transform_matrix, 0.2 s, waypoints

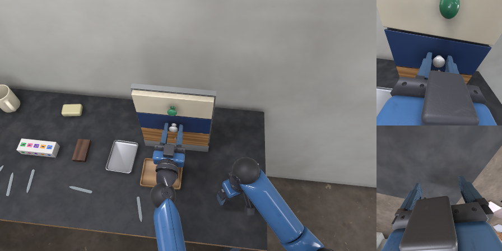R 449 -101 72, 0 0 -100, 0 -100 0, 94. L 694 17 211, 87 -50 0, -50 -87 -2, 37. Camera 257 155 1039, 45 -20 -87, -40 -92 0
right matrix: 1.000 0.000 0.000 0.449 0.000 -1.000 0.000 -0.101 0.000 0.000 -1.000 0.072; gripper: 0.094
left matrix: -0.013 -0.497 0.867 0.694 -0.021 -0.867 -0.498 0.017 1.000 -0.025 0.001 0.211; gripper: 0.037

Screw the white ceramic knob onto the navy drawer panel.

right matrix: 1.000 0.000 0.000 0.450 0.000 -1.000 0.000 -0.101 0.000 0.000 -1.000 0.072
left matrix: 0.213 -0.453 0.866 0.693 0.371 -0.782 -0.501 0.017 0.904 0.428 0.001 0.211
